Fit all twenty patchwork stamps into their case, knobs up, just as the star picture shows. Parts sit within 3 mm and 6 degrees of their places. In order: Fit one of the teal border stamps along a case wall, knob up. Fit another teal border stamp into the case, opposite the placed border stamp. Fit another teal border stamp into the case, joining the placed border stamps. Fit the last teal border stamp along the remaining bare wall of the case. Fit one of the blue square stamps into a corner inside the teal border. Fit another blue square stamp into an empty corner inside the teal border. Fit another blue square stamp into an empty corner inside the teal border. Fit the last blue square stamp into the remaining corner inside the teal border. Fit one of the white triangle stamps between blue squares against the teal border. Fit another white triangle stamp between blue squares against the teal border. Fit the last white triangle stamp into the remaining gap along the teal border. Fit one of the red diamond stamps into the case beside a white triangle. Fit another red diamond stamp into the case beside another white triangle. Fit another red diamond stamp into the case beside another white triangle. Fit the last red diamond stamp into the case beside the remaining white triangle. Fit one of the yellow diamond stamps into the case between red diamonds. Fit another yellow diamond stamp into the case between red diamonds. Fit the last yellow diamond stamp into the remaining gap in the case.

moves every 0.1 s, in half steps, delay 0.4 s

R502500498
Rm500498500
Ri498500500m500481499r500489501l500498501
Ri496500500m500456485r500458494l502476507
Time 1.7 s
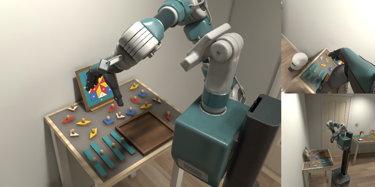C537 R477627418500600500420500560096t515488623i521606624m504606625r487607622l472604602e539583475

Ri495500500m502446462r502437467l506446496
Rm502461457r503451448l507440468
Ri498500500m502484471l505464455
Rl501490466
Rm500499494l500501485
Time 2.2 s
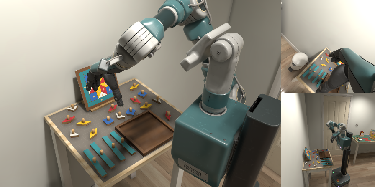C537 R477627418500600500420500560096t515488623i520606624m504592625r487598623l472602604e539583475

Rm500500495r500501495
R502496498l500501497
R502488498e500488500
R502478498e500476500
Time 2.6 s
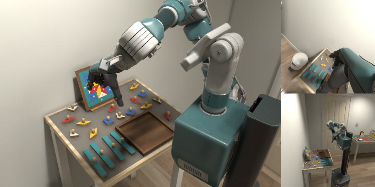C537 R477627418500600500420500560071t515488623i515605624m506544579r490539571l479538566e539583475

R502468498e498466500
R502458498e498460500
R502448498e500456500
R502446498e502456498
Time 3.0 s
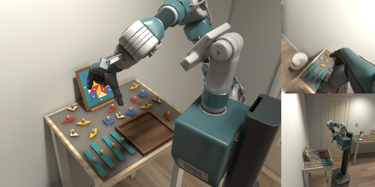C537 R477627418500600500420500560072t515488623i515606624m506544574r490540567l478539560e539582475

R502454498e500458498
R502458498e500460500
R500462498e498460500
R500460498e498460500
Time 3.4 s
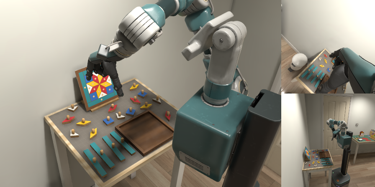C537 R477618418500600500420500560072t515488623i515606624m506544574r490540566l478539560e539573475

R502458498e500460500
R502460498e500460500
R502460498e500460500
R502462498e498460500
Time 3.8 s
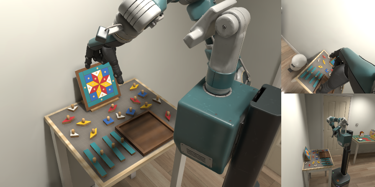C537 R477607418500600500420500560072t515488623i515606624m506544574r490540566l478539560e539564475

R502460498e498460500
R502458498e500460500
R502462498e500460500
R502460498e500460500
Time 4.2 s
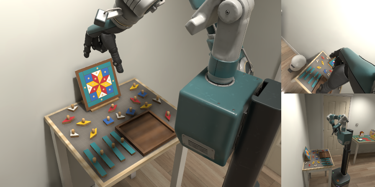C537 R477599418500600500420500560072t515488623i515606624m506544574r490540566l478539560e539555475

R502460498e498460500
R502458498e498460500
R502460498e498460500
R501466496e498460500
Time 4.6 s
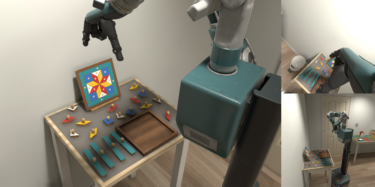C537 R477590418500600500420500560072t515488623i515606624m506544574r490540566l478539560e539547475

R501478496e498466502
R502490498e498482502
hold
hold
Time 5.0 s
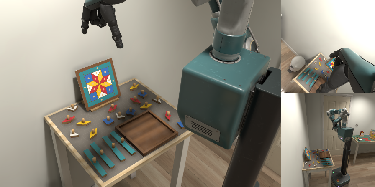C537 R477581419500600500420500560072t515488623i515606624m506544574r490540566l478539560e539538475

hold
hold
hold
R501500496
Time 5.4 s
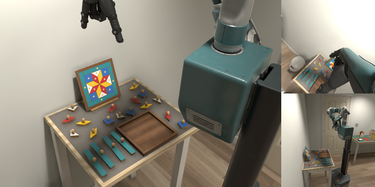C537 R477578418500600500420500560072t515488623i515606624m506544574r490540566l478539560e539533475

R501504492496500501500
R500510486490502499500
R501514480481504497500e495506509
R500520472475504496500e494508511
R501526464467506495500e490510514
R504528457460510492500e486514518
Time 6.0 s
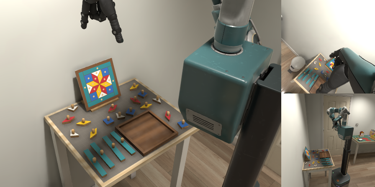C537 R477578418500600499420501560072t515488623i515606624m506544574r490540566l478539560e539533475

R507528450454514488500e485518520
R508526442447518485500e483520523
R509522436443522482500e481522523
R513516434438526477500e482526527
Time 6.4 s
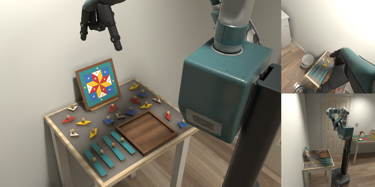C537 R477583412503598481422514562072t515488623i515606624m506544574r490540566l478539560e537535477

R512510432431532470500e480530529
R510498432428540462500e478534531
R507488436425544454500e476536532
R502478441424548446500e477540534
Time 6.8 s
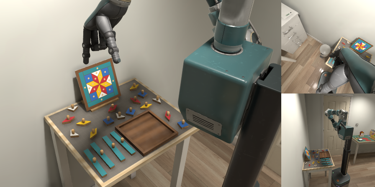C537 R478588399507583445434545560072t515488623i515606624m506544574r490540566l478539560e534539482

R493470451422554436500e477544534
R484466462421556427500e479548535
R473464478422558418500e479550535
R461468494423560412500
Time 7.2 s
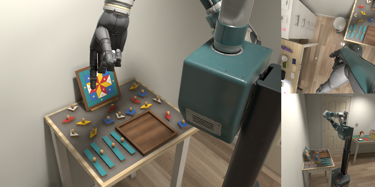C537 R480587383503542409467586538072t515488623i515606624m506544574r490540566l478539560e529546488

R449478509423560404500
R439490523423560398500
R432506536422560394500
R430526548424558392500
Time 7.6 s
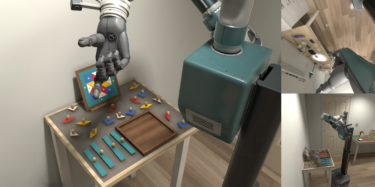C537 R477579375476497403517598492072t515488623i515606624m506544574r490540566l478539560e525555494

R432550558426558391500e486568530
R439570565426560391500e490564528
R449588568428560393500e492564525
R462604570431562397500e493564521
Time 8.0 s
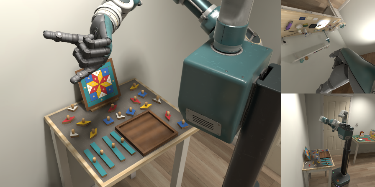C537 R460575380422489439555533423072t515488623i515606624m506544574r490540566l478539560e521566501

R474616570438564404500e497562521
R482620571445566415500e496560513
R490620570455568426500e495554509
R496616571465568436500e494548503
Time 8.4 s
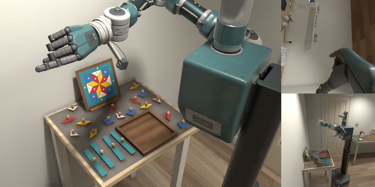C537 R446591396412538472508454412072t515488623i515606624m506544574r490540566l478539560e518580506

R504612570472566445500e496546503
R512604567479564453500e496546501
R519596564484562458500e495544497
R527588561489560463500e498538498
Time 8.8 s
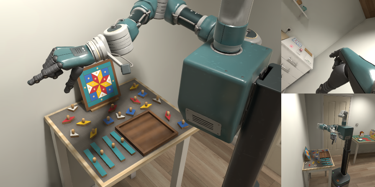C537 R443615410437576483443440445072t515488623i515606624m506544574r490540566l478539560e517593510

R532580556493556469500
R537570549498552472500
R539560543501546476500
R538550539503540479500
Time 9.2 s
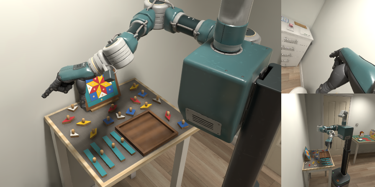C537 R446643428468594489405468500072t515488623i515606624m506544574r490540566l478539560e517604510

R535542533504536483500
R532536528504532485500
R529528522504526487500
R525522517505520489500
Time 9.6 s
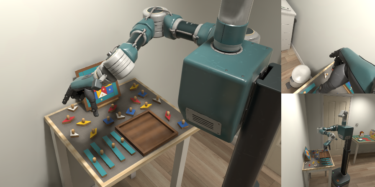C537 R454657439485599494407488534072t515488623i515606624m506544574r490540566l478539560e517612510

R518516512505516493500
R513510508503510495500
R508504503502506498500
hold
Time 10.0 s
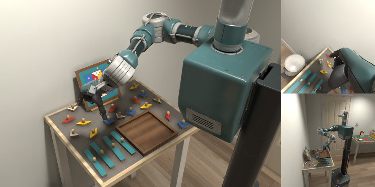C537 R463667447497600498419498559072t515488623i515606624m506544574r490540566l478539560e517617509

hold
hold
R500500498
hold
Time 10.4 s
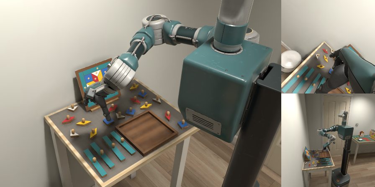C537 R466670449500600500424500565072t515488623i515606624m506544574r490540566l478539560e517618509

R501500496
hold
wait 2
R499506494t500504501i500497501
R497514490t500509502i500491502
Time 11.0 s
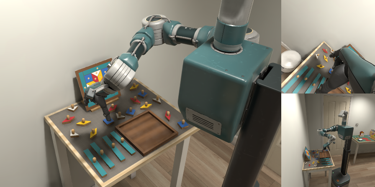C537 R466670449500600501425500566072t515488623i515606624m506544574r490540566l478539560e517618509

R496526484t500511501i500489501
R495536480500498500500t500513500i500488500
R495548480t500510500i500489500
R493554481t500511500i500488500
R493562481t500512500i500487500e493530481
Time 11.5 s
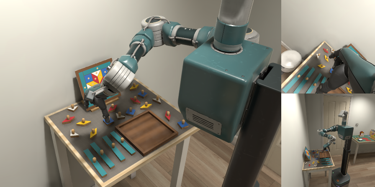C537 R465671449501600501425500566065t515492624i515601625m506544574r490540566l478539560e516619508

R495568480t500511500i500488500e493528481
R495574480t500510500i500488500
R495580480t500509500i500495500
R495590480t500508500i500495500
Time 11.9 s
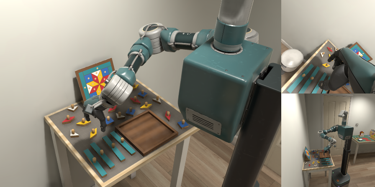C537 R464681445501600501424500565043t515507625i515585626m506544574r490540566l478539560e515625504

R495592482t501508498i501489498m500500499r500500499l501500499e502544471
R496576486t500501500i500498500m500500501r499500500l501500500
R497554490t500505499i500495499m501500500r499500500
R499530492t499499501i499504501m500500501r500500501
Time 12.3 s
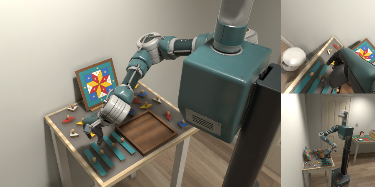C537 R463700441501600501424500565021t515522625i516571626m506544574r490540566l478539560e514633499

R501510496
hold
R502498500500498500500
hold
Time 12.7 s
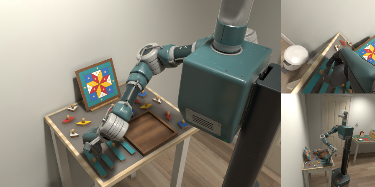C537 R462715438501600501424500565012t516527624i516565625m507543574r490540566l479539559e515642494

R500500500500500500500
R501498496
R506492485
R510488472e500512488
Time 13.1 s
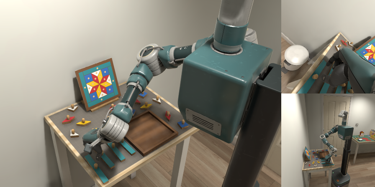C537 R462715438501600500423500564015t515525625i515568626m506544575r490540567l479539559e515642493

R511496466e507530481
R512508468e513540480
R507510481e514534486
R503504493e511522494
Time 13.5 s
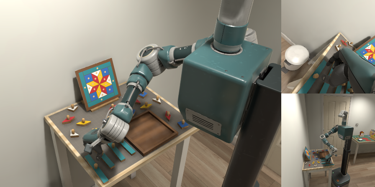C537 R462714436501600500424500565016t515525625i515568626m506544575r490540567l479539559e515642493

R502500498
hold
hold
hold
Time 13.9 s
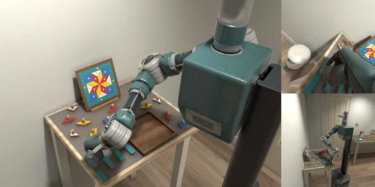C537 R464715431501600500424500565016t515525625i515568626m506544575r490540567l479539560e517649489

R502518498t500505500i500496500e514520496
R502534498t500507500i500494500e525536492
R502536500t500507500i500494500e521530493
R500526500t500506500i500494500
R502514498t500506500i501494500
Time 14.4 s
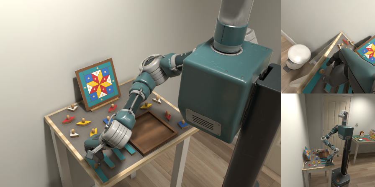C537 R464715431500600500424500564015t515525625i515568626m506544575r490540567l479539559e518651489

Rt500506500i501494500
Rt500503499i500496499m500500499r500500499
Rt501507497i501492497m500500497r500500498l500500499
R500498498t501508497i501491497r500500497l500500497
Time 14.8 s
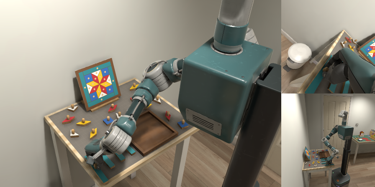C537 R464722431501600500424500564004t515533625i515562626m506543575r490540567l479539560e521656487

R500494498t501510497i501491497m500500497r500500497
R500482498m500500497r500500497l501500497
R502472500m500500497r500500497
R502462500m500500497r500500497l501501498
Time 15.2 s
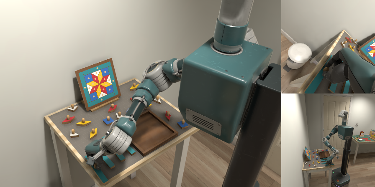C537 R464722431501600500424500564002t515535625i516559626m506544574r490540566l479539559e521657487

R504456499500498500500m500500497r500500497l500500498
R511456505500492500500e497478525
R522462511500484500500m500500497r500501498l500501498e504474540
R535472521500474500500e518474556
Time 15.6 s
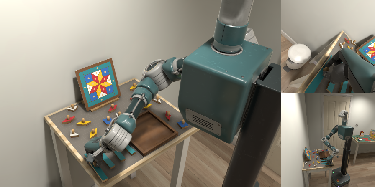C537 R464719431500600500424500565001t515535625i516559626m506544570r490540562l479539556e521656488

R546484528500466500500e530472566
R551492529500462500500r500501499
R550498527500460500500
R548500527500462500500
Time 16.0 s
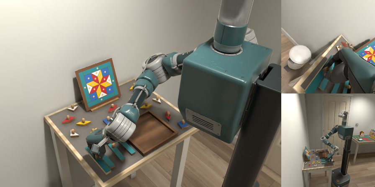C537 R467709433500600500418500558001t515535625i516559626m506544566r490540559l479540553e521651493

R549500529500462500500e545462562
R549500529500462500500
R548500527500462500500
R548500527500462500500
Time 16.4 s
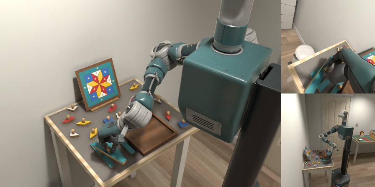C537 R476708439500600500407500536001t515535625i516559626m506544565r490541558l479541552e528646507

R550500527500462500500e556456549
R548500527500462500500e553450545
R549500529500462500500e556450540
R549500529500462500500e558450536
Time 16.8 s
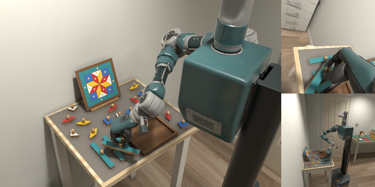C537 R488708446500600500400500504001t515535625i516559626m506544565r490541558l479541552e539638520

R550500527500462500500e555450530
R548500527500462500500e565460527
R548500527500460498500e572470522
R551500529500460498500e567468517
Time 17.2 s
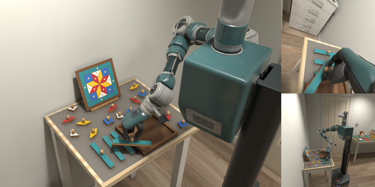C537 R499708453499600500403499476001t515535625i516559626m506544565r490541558l479541552e551628529

R549500529500462500500e553456515
R548502527500462500500e538452511
R546504526500462500500e519450505
R537510521500470500500e500458502
